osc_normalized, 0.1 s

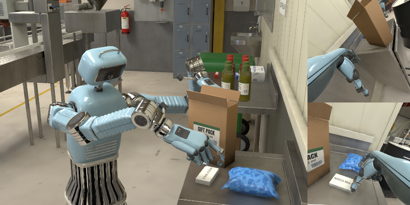R 783 76 90, -21 36 -91, 85 53 1, 49, tips 16 39 127, 16 139 127, 7 69 82, -9 63 72, -21 61 63. L 454 391 90, 0 0 -100, -100 0 0, 108, tips 16 -23 126, 25 -155 127, 7 -155 127, -11 -156 122, -28 -156 103. Camera 1603 -607 618, -81 49 -30, 52 85 -1

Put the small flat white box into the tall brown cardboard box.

[-0.022, 0.004, -0.039, 0.000, 0.000, 0.000, 0.10, 0.000, 0.000, 0.000, 0.000, 0.000, 0.000, 0.000, 0.000, 0.000, 0.000, 0.000, 0.000, 0.000, 0.000, 0.000, 0.001, -0.001, 0.000, 0.000, 0.000, 0.000, -1.00, 0.000, 0.000, 0.000, 0.000, 0.000, 0.000, 0.000, 0.000, 0.000, 0.000, 0.000, 0.000, 0.000, 0.000, 0.000]
